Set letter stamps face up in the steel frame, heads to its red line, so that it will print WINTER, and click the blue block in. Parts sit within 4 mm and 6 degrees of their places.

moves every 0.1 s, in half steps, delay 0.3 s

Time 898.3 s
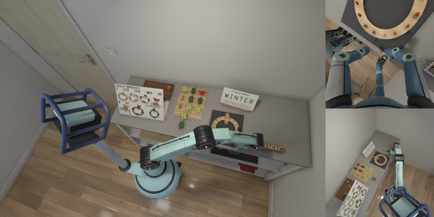C560 R575834347472593523592532480039t500465646i521511647m480511647e514731327

B500467500
B500468500
B500470500
B500471500
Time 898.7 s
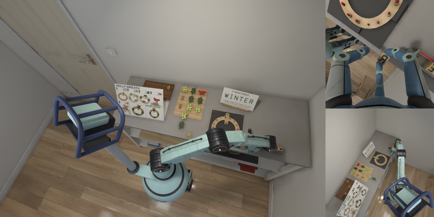C560 R590834343472593523592532480039t500465646i521511647m480511647e530731322

B500474500
B500476500
B500480500
B500482501
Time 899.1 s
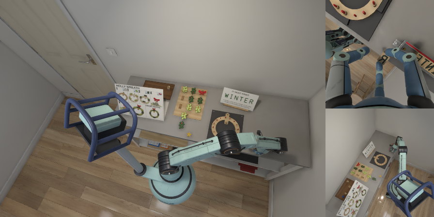C560 R603834339472593523592532480039t500465646i521511647m480511647e543731319

B500485501
B500488500
B500491499
B500494500
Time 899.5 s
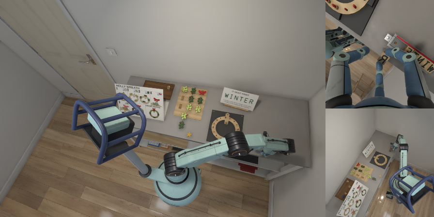C560 R611834337472593523593532480039t500465646i521511647m480511647e552731316

hold
hold
hold
R508500514
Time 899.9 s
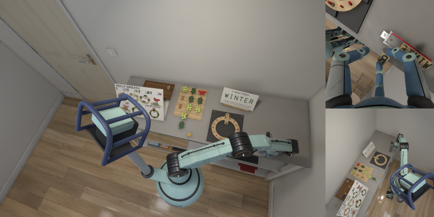C560 R614834336472593523592532480039t500465646i521511647m480511647e556731315

R518502527500498500500
R519506532
R515508527500498500500
R515512524500496500500
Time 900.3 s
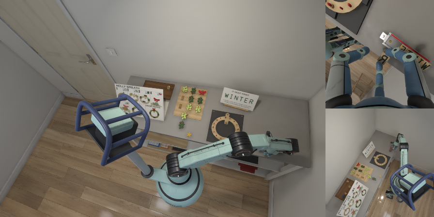C560 R615834338472593523593532480039t500465646i521511647m480511647e556731316

R515516522
R511522517501498501500
R508526511
R504532507
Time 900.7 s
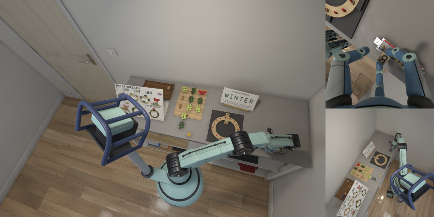C560 R619836344472593522593532482039t500465646i521511647m480511647e559737319

R501532501
R500526500
R501516499
R499510499
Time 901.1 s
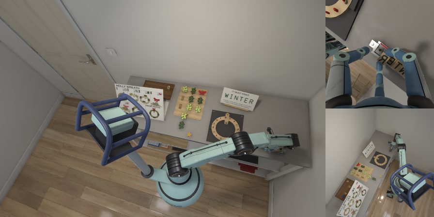C560 R620842346471593522593533483039t500465646i521511647m480511647e561744320

hold
R499502496
R500502494497500500500
R501502499489500503500
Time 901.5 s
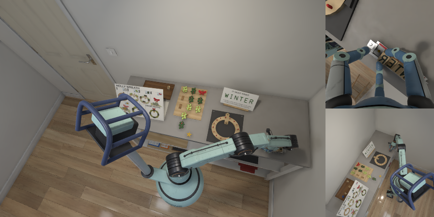C560 R620845346471593522593533483039t500465646i521511647m480511647e562746320

R503504506483500505500
R503508509481500507500
R504510507483500505500
R506506503489500503500
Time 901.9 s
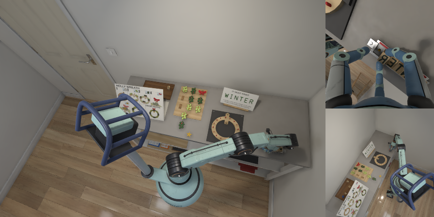C560 R620846346470594517592533481039t500465646i521511647m480511647e562747321

R504504501
R503502500
R503502500
hold
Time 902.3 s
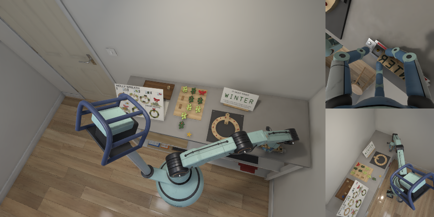C560 R621847346467594507591534478039t500465646i521511647m480510647e563754325

hold
Ri499501500m501502500
Rm500501500
R501500499t500499500i501501500m499501500
Rt500496500i502502500m498501500
Rt500497500i503502500m497502500
Rt500501500
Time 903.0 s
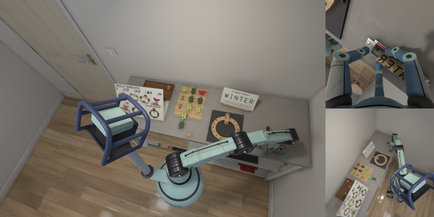C560 R622847347467594507591534478039t500465646i522510646m479510647e563755325

Rt500505500i506504500m495504500
Rt500504500i505504500m494505499
Ri504504500m495505499
hold
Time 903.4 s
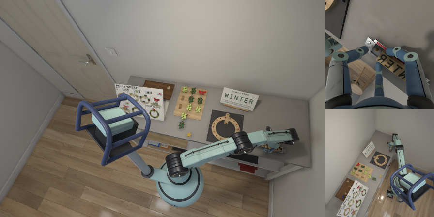C560 R622847346467594508591534478045t500462646i524512647m476511647e563755324

hold
R499498501
hold
R500494500
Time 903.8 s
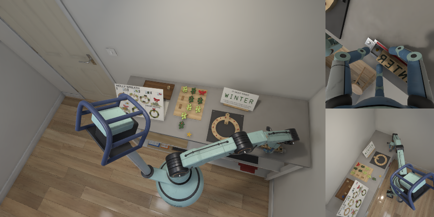C560 R622847346467594508591534478051t500466646i529516647m471516646e563755324

R500490500500498500500
R497480506501494499500
R490470515503486497500
R474466542509460492500
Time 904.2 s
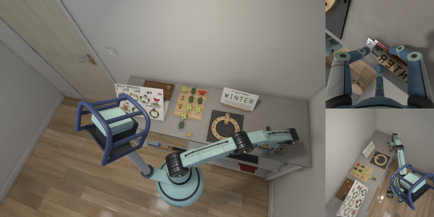C560 R621847346467594507591534478052t500466646i529517647m470517646e563754325

R455468568514434489500
R443472582516420488500
R440478582514416486500
R436480581513414488500
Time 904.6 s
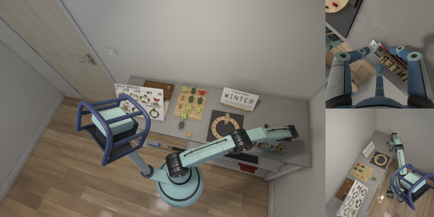C560 R619841351469595506595531494052t500466646i529517647m470517646e560747327

R433482578513412490500
R433484572511412492500
R431486572510410493500
R431488569507412493500
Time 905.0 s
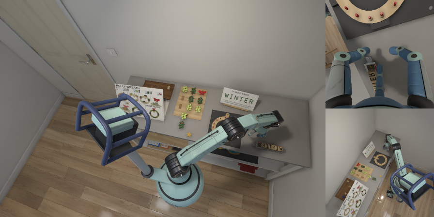C560 R606836369477597500581520555052t500466646i529517647m470517646e549733339

R428490569506410494500
R428490566503412497500
R429490565501412499500
R427492565499410499500
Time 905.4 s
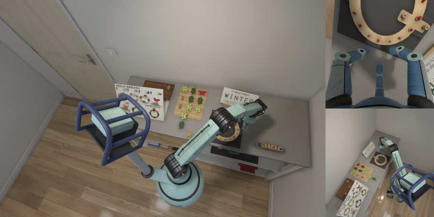C560 R591833384485599494530510595052t500466646i529517647m470517646e538724348

R424492565499410499500
R422494564496412501500
R422494564494412503500
R425496564493412504500
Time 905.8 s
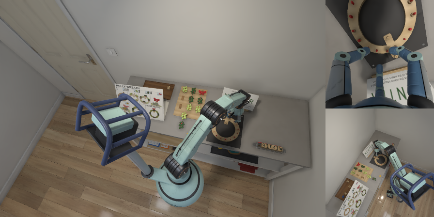C560 R576831398493599488463509592052t500466646i529517647m470517646e527719356

R425496564490412507500
R425498566489412508500
R425500569489414508500
R422500572486414508500
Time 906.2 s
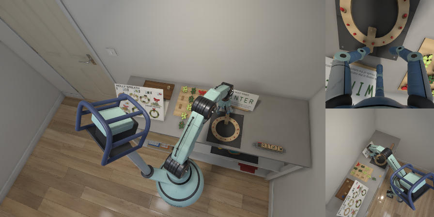C560 R559829412502598482413510548052t500466646i529517647m470517646e516718364

R424502573484414510500
R426506576481416512500
R428510578481418512500
R431514578481424512500
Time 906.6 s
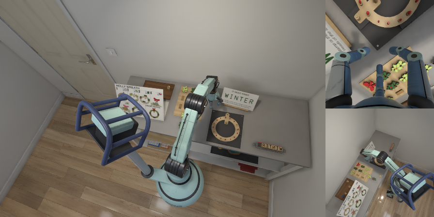C560 R542829427510597476402505482052t500466646i529517647m470517646e505723374

R438518574483434511500
R452522560487454510500
R469524543493472507500
R481524526497484503500
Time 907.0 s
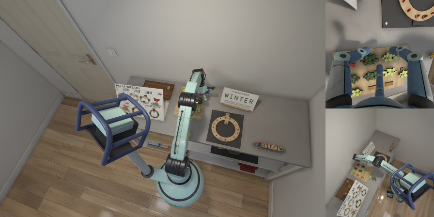C560 R526831444517594470430490429052t500466646i529517647m470517646e496736385

R491522514499494501500
R497514506
hold
R500500500
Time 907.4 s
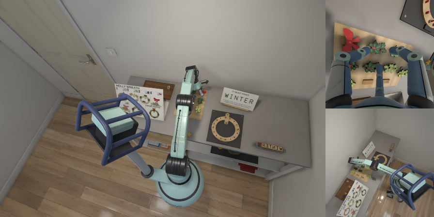C560 R518836454520593468451482415052t500466646i529517647m470517646e491750391

hold
hold
B500501500
B500504500
R500500500500498500500 B500507500
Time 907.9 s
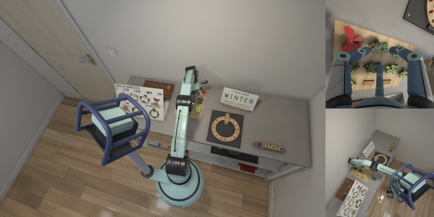C560 R518838454520593468452481414052t500466646i529517647m470517646e491753392

B500510500
B500512500
B500515500
B500518500
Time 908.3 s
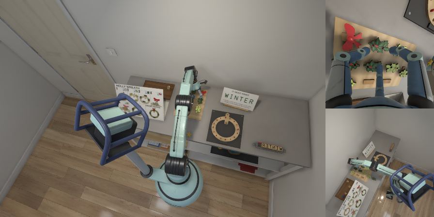C560 R516838455520593468453481414052t500466646i529517647m470517646e490753392

B500520500
B501523500
B501525500
B500527500
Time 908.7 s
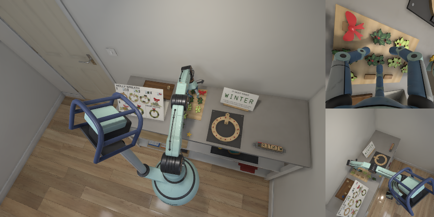C560 R509838457520593469453481414052t500466646i529517647m470517646e483753394

B500529499
B500531499
B500532500
B501534500
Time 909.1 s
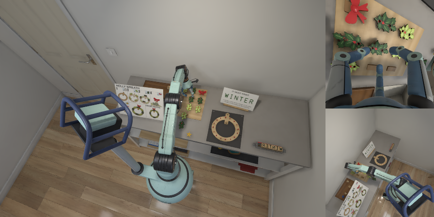C560 R499838460520593469453481414052t500466646i529517647m470517646e473753397

B501535500
B500537500
B500537500
B501538500
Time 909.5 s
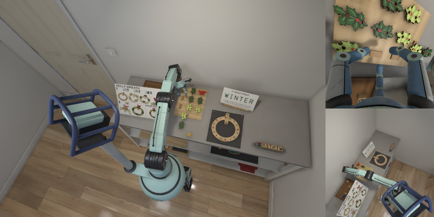C560 R485837464520593469453481414052t500466646i529517647m470517646e460753401

B501538500
B500539499
B500540499
B500540500
